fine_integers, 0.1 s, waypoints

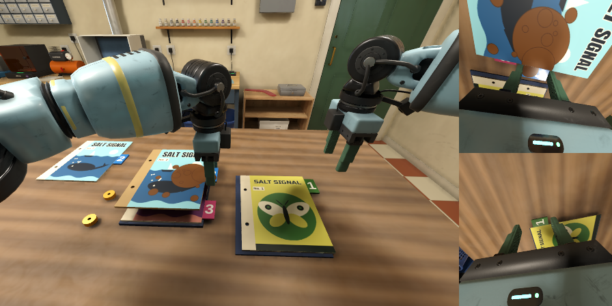R 563 -305 98, 1 0 -100, -99 16 -1, 60. L 589 -14 62, 0 0 -100, 99 -16 0, 49. Base. Head -7 34. Camera 242 -11 351, 82 -11 -56, -13 -99 0
56347,-30477,9796,-20268,23863,-161,6024,58889,-1372,6222,23877,20365,50,4928,0,0,0,-1288,5950

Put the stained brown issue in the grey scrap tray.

56346,-30480,9795,-20258,23865,45,6025,58887,-1385,6998,24047,20256,156,3966,60,0,-5,-1288,5950
